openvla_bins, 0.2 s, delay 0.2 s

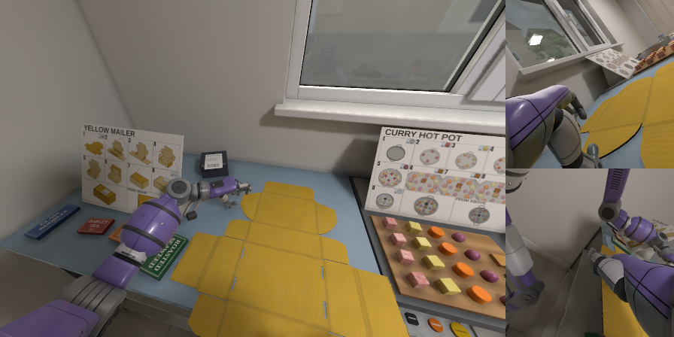R 99 410 303, -16 74 65, -92 -35 17, 28, tips 55 104 74, 27 140 101, 4 153 102, -18 145 97. L -37 112 618, 53 52 67, -75 65 9, 27, tips 16 -18 107, 16 -76 107, 6 -43 73, -10 -40 65. Base. Camera 1281, 0 -80 -60

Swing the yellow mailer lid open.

128 128 128 128 127 128 73 128 128 128 128 126 130 128 128 128 128 128 128 128 128 128 128 128 128 79 128 128 128 128 128 128 128 128 128 128 128 128 128 128 128
